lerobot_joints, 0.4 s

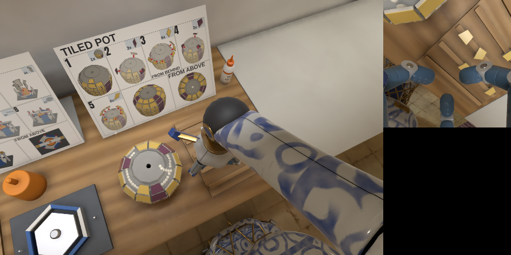R joints -42 19 -32 109 9 54 79, 471 100 150, 4 -4 -100, 31 -95 5, 33, tips 0 -25 132, 21 12 132, -22 12 132. Torso joints 483. Base. Camera 357 241 713, 34 -22 -91, -44 -90 5
{"j1.pos": -42.4, "j2.pos": 18.7, "j3.pos": -32.1, "j4.pos": 108.7, "j5.pos": 8.6, "j6.pos": 53.9, "j7.pos": 78.8, "grip.pos": 23, "thumb_x.pos": 0.0, "thumb_y.pos": -24.6, "thumb_z.pos": 131.9, "index_x.pos": 21.1, "index_y.pos": 11.9, "index_z.pos": 132.2, "middle_x.pos": -21.6, "middle_y.pos": 12.2, "middle_z.pos": 132.5, "t1.pos": 483.2, "forward.pos": 0.0, "left.pos": 0.0, "turn_left.pos": 0.0}

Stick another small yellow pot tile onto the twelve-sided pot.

{"j1.pos": -38.2, "j2.pos": 33.5, "j3.pos": -34.6, "j4.pos": 103.6, "j5.pos": 22.8, "j6.pos": 49.5, "j7.pos": 102.2, "grip.pos": 23, "thumb_x.pos": 0.0, "thumb_y.pos": -24.6, "thumb_z.pos": 131.9, "index_x.pos": 21.5, "index_y.pos": 11.4, "index_z.pos": 132.1, "middle_x.pos": -21.2, "middle_y.pos": 11.5, "middle_z.pos": 132.4, "t1.pos": 483.6, "forward.pos": 0.0, "left.pos": -0.2, "turn_left.pos": 0.0}
